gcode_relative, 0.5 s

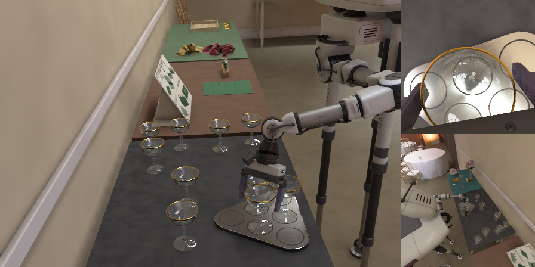R 692 292 114, 28 18 -94, 54 -84 0, 110. Base. Camera 1163 1199 826, -28 -86 -43, -94 34 -6

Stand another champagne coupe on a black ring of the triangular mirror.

G91 G1 X3.9 Y-6.1 Z38.0 A0.0 B0.0 C-1.0 S110.0
